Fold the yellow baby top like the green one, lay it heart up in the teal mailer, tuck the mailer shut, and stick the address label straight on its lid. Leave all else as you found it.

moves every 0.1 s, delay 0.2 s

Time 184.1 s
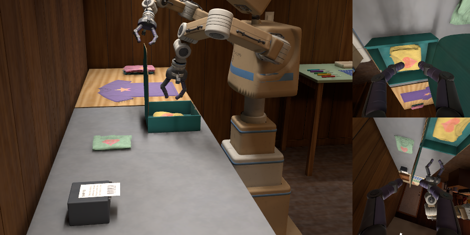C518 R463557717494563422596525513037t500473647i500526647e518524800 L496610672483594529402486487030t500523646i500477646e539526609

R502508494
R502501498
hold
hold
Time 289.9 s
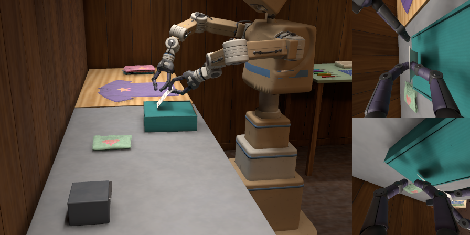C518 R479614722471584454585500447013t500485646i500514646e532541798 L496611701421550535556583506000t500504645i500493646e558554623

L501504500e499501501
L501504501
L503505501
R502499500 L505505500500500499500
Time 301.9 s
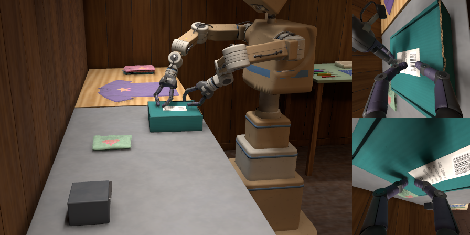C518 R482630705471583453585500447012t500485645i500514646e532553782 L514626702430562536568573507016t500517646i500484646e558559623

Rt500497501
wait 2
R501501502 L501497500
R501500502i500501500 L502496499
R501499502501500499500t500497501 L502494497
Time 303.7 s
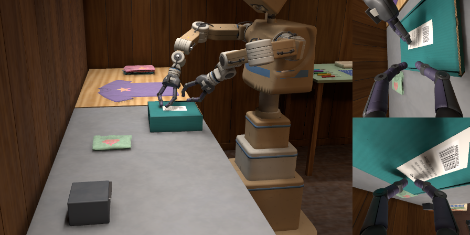C518 R487629700471584454585500447014t500485646i500515647e533551779 L512613677430562536568573507016t500517646i500484646e578550600

R506501496 L488491470e517495491
R505501497 L488492473
R505501498 L490493479
L495496488
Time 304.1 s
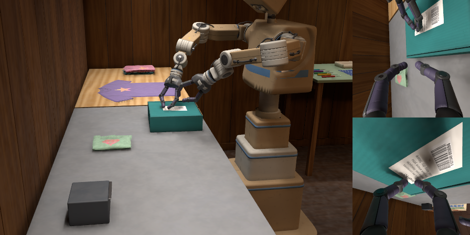C518 R489630698472584454585500447013t500485646i500515647e533552777 L506609662431562536568573507016t500517646i500484646e587549594

L499498497
hold
hold
R502501501
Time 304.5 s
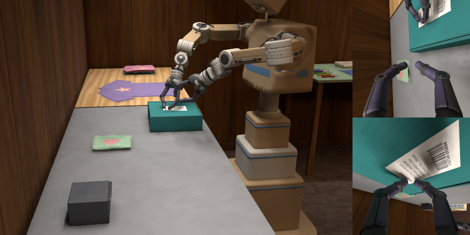C518 R490630697471584454585500447012t500485646i500514646e533552777 L503608656430562536568573507016t500517646i500484646e590549592

R502503501i500502501
R502504501
hold
R502504501
Ri500503501
R502505501
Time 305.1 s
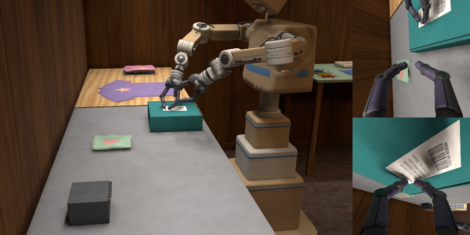C518 R490630697471584454585500447012t500485646i500514646e534552777 L504608656430562536568573507016t500517646i500484646e590549592

hold
R503504501
hold
Rt500499501
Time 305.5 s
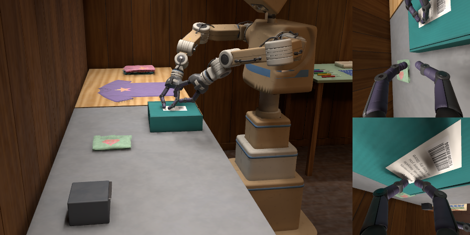C518 R490630697471584454585501447012t500486646i500514646e534553776 L504608656430562536568573507016t500517646i500484646e590549592

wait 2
R502497501501500501500
R503495501t500498501
R504495504501499501500t500499500i500501500
R507495509i500499500
R510496513t500501500
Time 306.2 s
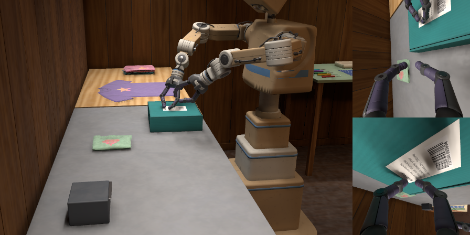C518 R490629697470584455585502447015t500484646i500516647e534552776 L503608656430562536568573507016t500517646i500484646e590549592

R511497516t500501500
R510499515
R509501513500500500500
R508503512
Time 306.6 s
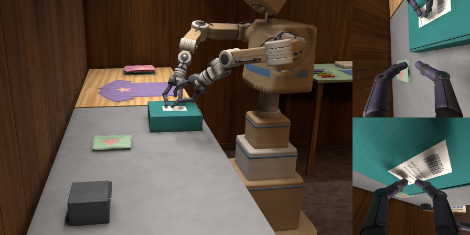C518 R494628702469584455585503448014t500485646i500515647e532550782 L503608656430562536568573507016t500517646i500484646e590549592

R507503509
R504501506
hold
hold
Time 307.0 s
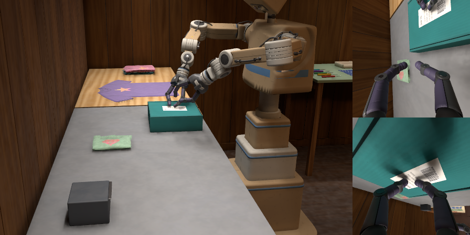C518 R497630706469584455585503447014t500485646i500515647e531550787 L503608656430562536568573507016t500517646i500484646e590549592

hold
R501500501i500499500
R501503501i500499499
R501505501
hold
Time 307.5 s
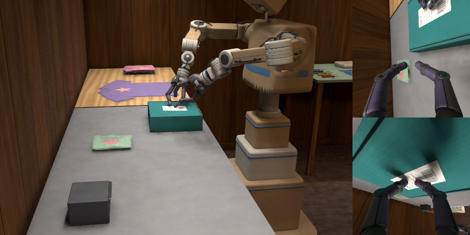C518 R497630707469584455585503448014t500485646i500515647e531550788 L503608656430562536568573507016t500517646i500484646e590549592

R501505501
hold
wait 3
Ri500499501
Rt500499500
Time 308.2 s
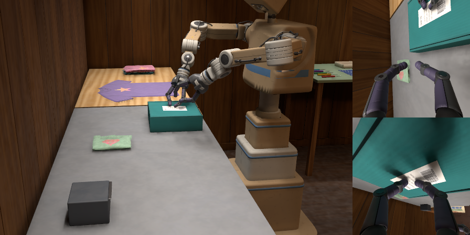C518 R497630706469584455585503447013t500485646i500515646e531551788 L504608656430562536568573507016t500517646i500484646e590549592

hold
Ri500499501
R500498501500500500500
R500497502t500502500i500497500
R502496500t500501500i500501500
R504495499501501501500i500501500
R506495495
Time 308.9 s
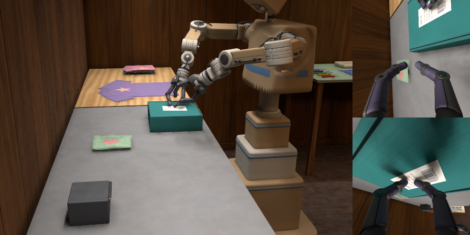C518 R497630706469584455585503447012t500485646i500513647e531551788 L503608656430562536568573507016t500517646i500484646e590549592

R508496490500500500500
R509498488
R509501489
R507502492
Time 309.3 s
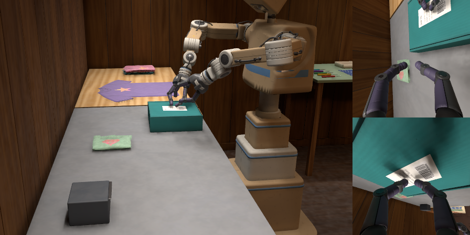C518 R499629703469584456585504447012t500485646i500514647e532550785 L503608656430562536568573507016t500517646i500484646e590549592

R506502494
R504502496
hold
hold
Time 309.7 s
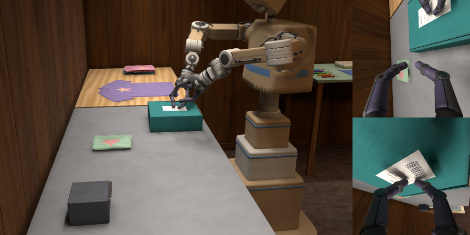C518 R502630699469584456585504447013t500485646i500514647e532551781 L503608656430562536568573507016t500517646i500484646e590549592

hold
R501500501
R501502501
R501503502
R501504502i500502501
hold
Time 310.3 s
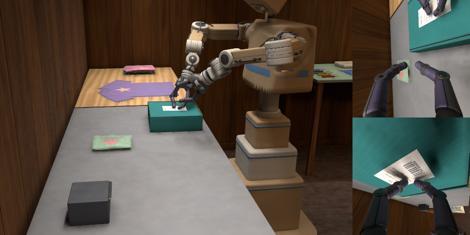C518 R502630699469584456585504447012t500485646i500513646e532551781 L504608656430562536568573507016t500517646i500484646e590549592

Ri500503501
hold
R501505502t500499501
Ri500503502
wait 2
R501498501i500503502
R501497502t500498501
R503496501i500503502
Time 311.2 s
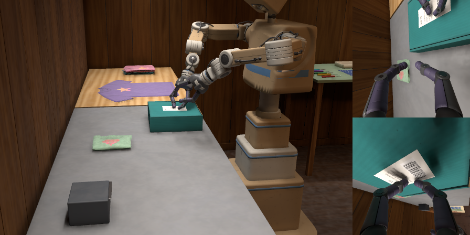C518 R502630699468584456585504447012t500486646i500514646e532552781 L503608656430562536568573507016t500517646i500484646e590549592

R506495502t500500499
R510495502i500501500
R512496502t500501500i500498499
R513499502
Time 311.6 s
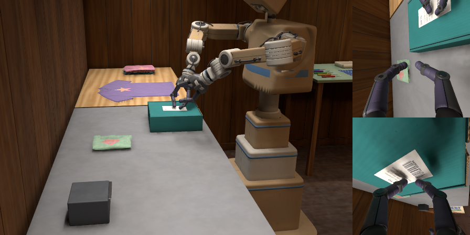C518 R503629699469584456585504447016t500484646i500517648e532551781 L503608656430562536568573507016t500517646i500484646e590549592

R511501503i500498499
R509502502
R507502502
R505502501
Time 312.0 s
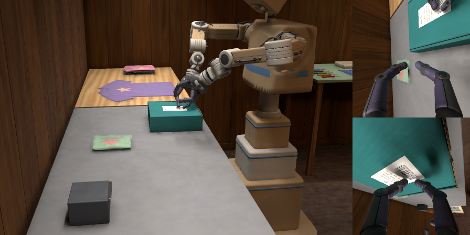C518 R508629699469584456585504447014t500485646i500515647e532551782 L503608656430562536568573507016t500517646i500484646e590549592

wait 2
R501499502
Ri500501500
hold
R501501501
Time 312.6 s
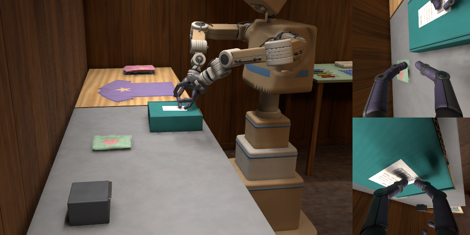C518 R509630700469584456585504447013t500485646i500514646e532551782 L503608656430562536568573507016t500517646i500484646e590549592

R501503501
R501504501
hold
R501504501t500499500i500501501
hold
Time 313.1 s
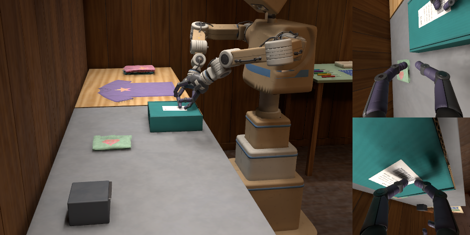C518 R509630700468584456585504447013t500485646i500514646e532552782 L504608656430562536568573507016t500517646i500484646e590549592

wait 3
R501498501500500500500i500502502
R501496502
R501495504
R501495506t500501500
R501495511i500499499
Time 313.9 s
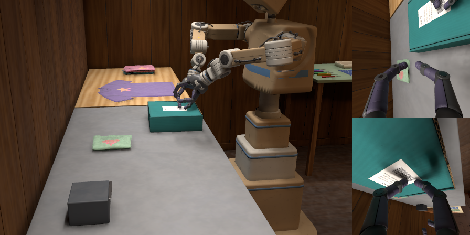C518 R509630700469584456585504447014t500484646i500515647e532551782 L503608656430562536568573507016t500517646i500484646e590549592

R501497515
R500499516
R500501514
R501502510
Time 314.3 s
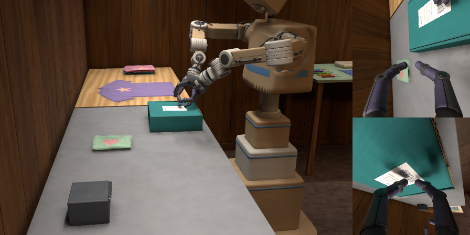C518 R509629703468584456585504447014t500485646i500515647e531550786 L503608656430562536568573507016t500517646i500484646e590549592

R500502508
R501501505
R501500503
hold
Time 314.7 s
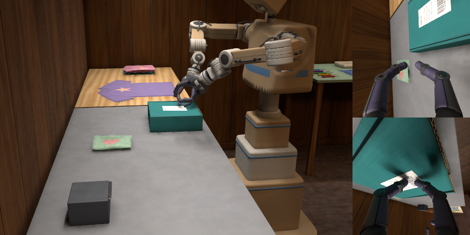C518 R509630708468584456585504447013t500485646i500515647e531551791 L503608656430562536568573507016t500517646i500484646e590549592

hold
R501500501
R501502501
R501503501
R500504502
hold
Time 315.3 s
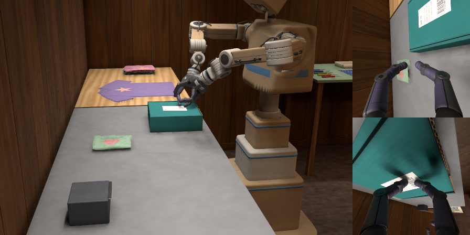C518 R509630708469584455585504447012t500485646i500514646e531551791 L503608656430562536568573507016t500517646i500484646e590549592

R500504502501500500500
Rt500499500
R501505502
hold
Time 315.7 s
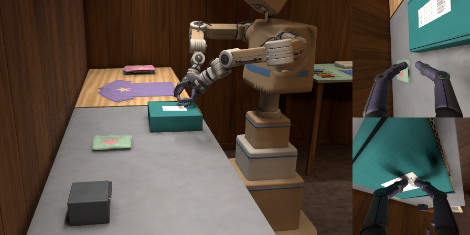C518 R509630708468584455585504447013t500485646i500514646e531552791 L504608656430562536568573507016t500517646i500484646e590549592

hold
R500501502t500492501i500509502 L501496500t500506500i500494501
R500497502t500477500i500524501 L502494498t500518500i500482501
R501492502t500463499i500540500 L502493497t500529499i500471500
R502488502t500461499i500554495 L502492497t500535500i500463500
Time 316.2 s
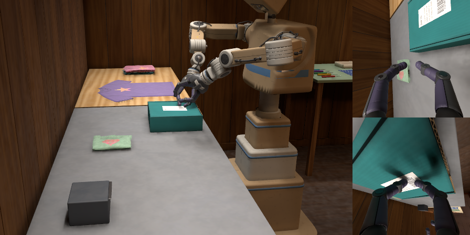C518 R509630708468584456585504447018t500481646i500516646e531552791 L504607656430562536568573507021t500520647i500482647e590549592

R501485503t500465499i500543496 L502492496t500537499i500460499
R501485503t500477501i500527499 L502492496t500528500i500471500
R501484504i500510501 L501491495i500480499
R500483505t500495501i500501502 L501491493t500506500
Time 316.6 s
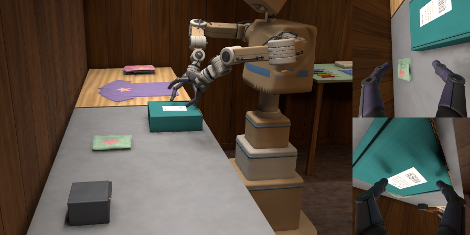C518 R509626709468584456585504447118t500435646i500569644e531549792 L504605654430562536568573507105t500562647i500440648e592548591

R498481507t500496499 L501492492t500505499
R498481510t500498499 L501491492t500503500
R497481513 L501491492t500501500
R496481516 L500491491
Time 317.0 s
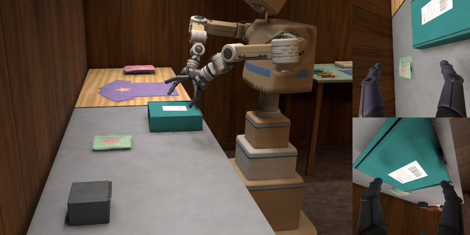C518 R508619711468584456585504447126t500426646i500574646e531545794 L504602650430562536568573507126t500574646i500426647e595547590

R494480519 L500491490
R494480520 L500491490
R493480522 L500491490
R492481524e505488519 L500491489
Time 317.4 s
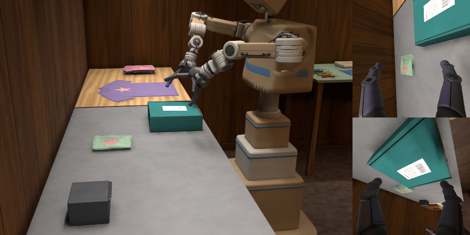C518 R506611718468584456585504447126t500426646i500574646e532540801 L504598646430562536568573507126t500574646i500426647e598546589

R492481525 L499492489
R492482526 L499493489
R492484526 L499493489
R492484525 L499493490
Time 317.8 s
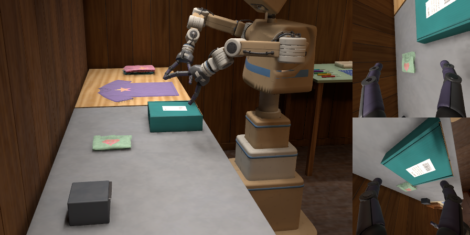C518 R502603728468584456585504447126t500426646i500574646e534535810 L503595640430562536568573507126t500574646i500426647e600546588

R493486523 L499494491
R493487522 L499495492
R494488520 L500496493
R494490518 L500496493
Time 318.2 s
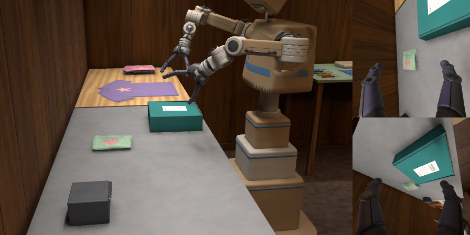C518 R498597738468584456585504447126t500426646i500574646e538533820 L502593636430562536568573507126t500574646i500426647e602546588

R497494511
R500497505
hold
R501499501
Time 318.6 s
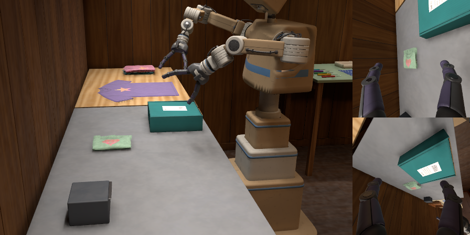C518 R496594744468584456585504447126t500426646i500574646e540532825 L502592633430562536568573507126t500574646i500426647e603546588

hold
hold
hold
hold
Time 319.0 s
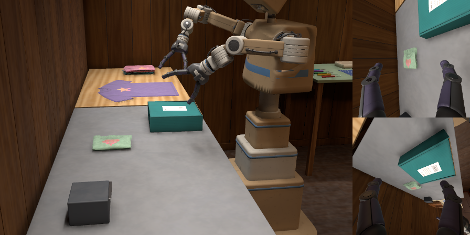C518 R496594744468584456585504447126t500426646i500574646e540532825 L502592633430562536568573507126t500574646i500426647e603546588

hold
hold
hold
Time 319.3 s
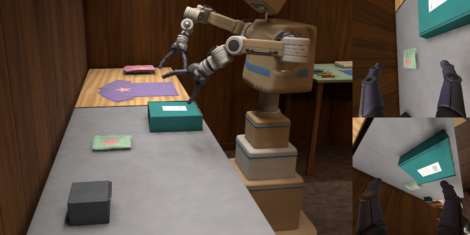C518 R496594744468584456585504447126t500426646i500574646e540532825 L502592633430562536568573507126t500574646i500426647e603546588

hold
hold
hold
hold
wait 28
done
